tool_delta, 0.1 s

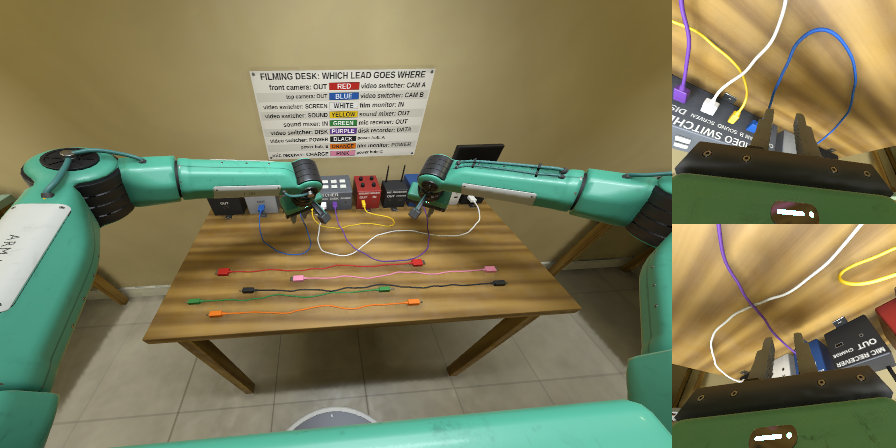R 290 479 569, 20 91 37, -88 0 47, 27. L -120 478 540, -23 91 35, -83 1 -55, 28. Base. Head -4 43. Camera 558, 0 69 73, 100 0 0

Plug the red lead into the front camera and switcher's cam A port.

R524496491508500517500 L503544501491500484500 B500500500
